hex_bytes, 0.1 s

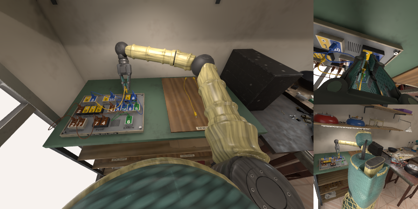R -201 426 567, 4 85 -52, 100 0 7, 11. Base. Head -22 46. Camera 524, 0 72 69, 100 0 0

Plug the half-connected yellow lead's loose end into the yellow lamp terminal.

82F80184B800800800FFF800800800800800
